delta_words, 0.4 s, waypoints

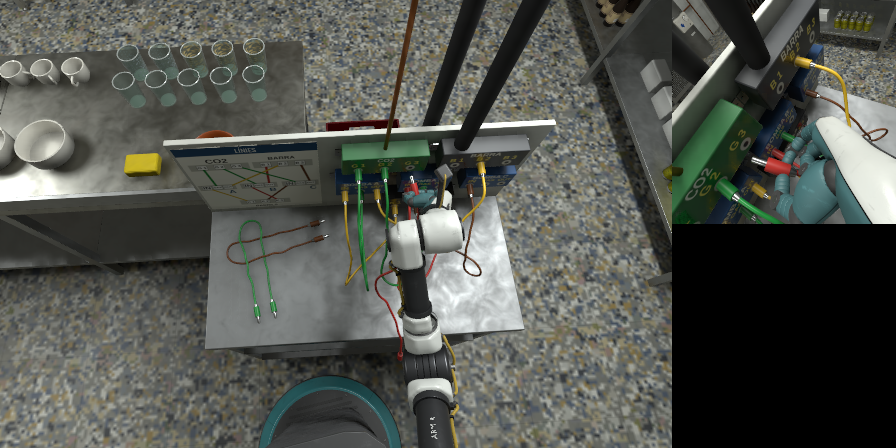R 169 853 403, -53 65 54, 84 42 33, 2, tips 17 34 106, 19 58 107, 6 45 62, -10 44 56, -22 42 51. Base. Camera 2003, -1 93 36, 100 1 0

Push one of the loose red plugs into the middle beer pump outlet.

R right 65 down 97 away 15 tipnear 13 cw 6 close 2t504521487i505480487m500500500r500500499l500500500 B500500500
